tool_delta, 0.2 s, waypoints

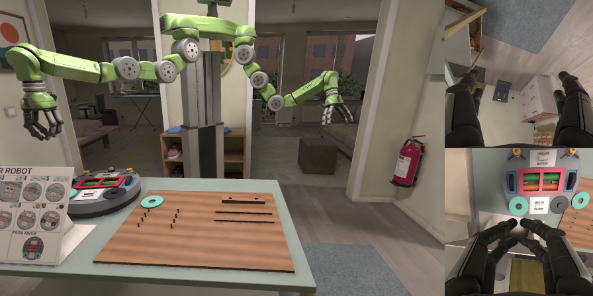R -625 188 747, 0 100 0, 99 0 11, 3, tips 19 -10 147, 18 10 146, -18 9 147, -18 -10 146. L 620 243 1155, 13 90 -42, 96 0 29, 126, tips 18 74 147, 18 -74 147, -18 -74 147, -18 74 147. Base. Camera 506, 0 31 95, 100 1 0

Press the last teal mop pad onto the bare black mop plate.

R500499498500500500501t500499500i500500500m500500500r500500500 L499500499500500500500 B500501500
